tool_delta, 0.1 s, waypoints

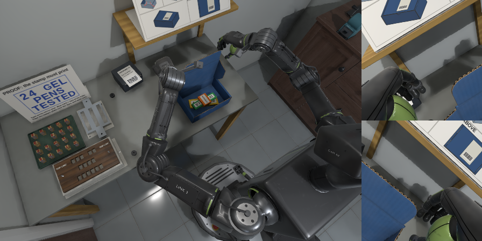R 236 689 647, -12 98 13, -60 -18 78, 31, tips 15 24 125, 21 70 125, 4 70 125, -12 69 121, -27 72 109. L -7 688 516, 11 96 25, 44 18 -88, 48, tips 15 -15 124, 21 -78 126, 4 -78 125, -12 -79 121, -27 -81 109. Base. Camera 1668, 5 91 40, 100 -6 0

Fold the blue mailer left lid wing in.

R586510505500503501500t500500499i500500500m500499500r500500500l500501500 L475491516502546486499t500501501i500500500m500500500r500500500l499500500 B500499500
